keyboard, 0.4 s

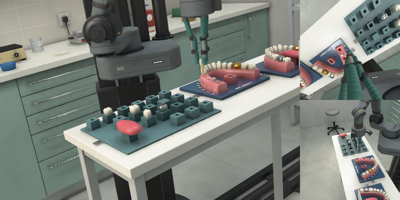R 121 294 1176, -1 100 0, -71 0 -71, 17. Base. Camera 390, -5 32 94, 99 14 0

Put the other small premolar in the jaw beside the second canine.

> d4 f1 w31 q30 x5
